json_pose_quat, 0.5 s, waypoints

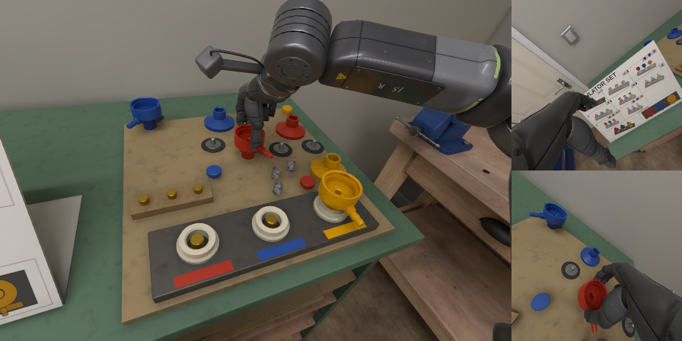R 570 -189 72, 0 0 -100, 100 -9 0, 53, tips 15 14 124, 24 82 125, 6 83 125, -10 40 63, -21 39 57. L 329 401 333, 0 0 -100, -100 0 0, 96, tips 15 12 123, 21 -106 124, 4 -106 125, -13 -107 122, -28 -104 102. Base. Head -22 30. Camera 204 -33 346, 66 -32 -68, -36 -93 9
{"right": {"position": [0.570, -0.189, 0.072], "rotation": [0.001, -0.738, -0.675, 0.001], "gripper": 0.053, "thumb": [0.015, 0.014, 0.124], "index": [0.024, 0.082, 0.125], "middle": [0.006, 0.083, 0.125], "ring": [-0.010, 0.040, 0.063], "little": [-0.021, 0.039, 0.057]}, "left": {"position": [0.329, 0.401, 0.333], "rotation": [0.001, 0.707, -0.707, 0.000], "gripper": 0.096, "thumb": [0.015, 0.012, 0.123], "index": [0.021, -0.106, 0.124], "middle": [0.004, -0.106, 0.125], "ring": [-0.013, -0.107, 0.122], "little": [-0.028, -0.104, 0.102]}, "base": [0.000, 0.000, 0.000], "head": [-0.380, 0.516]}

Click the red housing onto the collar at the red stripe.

{"right": {"position": [0.540, -0.166, 0.102], "rotation": [0.001, -0.764, -0.645, 0.001], "gripper": 0.039, "thumb": [0.019, 0.060, 0.108], "index": [0.021, 0.056, 0.120], "middle": [0.005, 0.058, 0.118], "ring": [-0.010, 0.040, 0.059], "little": [-0.021, 0.040, 0.053]}, "head": [-0.377, 0.516]}
